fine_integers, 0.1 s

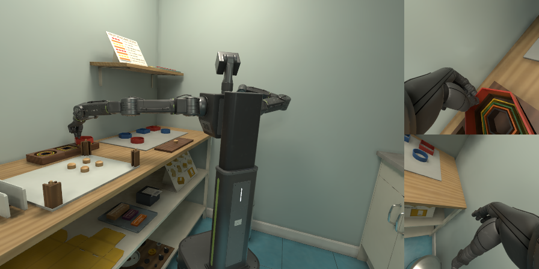R 406 -286 226, 0 0 -100, 100 0 0, 81, tips 13 -10 103, 18 89 104, 3 90 105, -11 90 102, -24 88 86. L 452 761 72, 3 -1 -100, -87 -49 -2, 0, tips 13 -35 104, 18 -45 105, 5 -42 105, -9 -36 47, -18 -35 43. Base. Camera -983 678 406, 87 -45 -22, -45 -89 6
40598,-28593,22607,-22209,-22203,18,8060,1254,-1037,10329,1774,8900,10427,331,8963,10528,-1054,8991,10217,-2367,8785,8576,45167,76060,7190,-27052,15841,-485,0,1281,-3503,10386,1761,-4497,10454,504,-4225,10503,-890,-3610,4716,-1833,-3500,4257,0,0,0

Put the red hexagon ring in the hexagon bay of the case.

40575,-28605,22610,-22197,-22193,9,8060,1252,-1034,10330,1776,8898,10428,330,8961,10529,-1056,8989,10218,-2367,8783,8577,45177,76195,7103,-27040,15810,-398,0,1517,-6597,8589,1645,-2878,9650,389,-2665,9513,-909,-3633,4709,-1801,-3502,4252,-1,-3,2
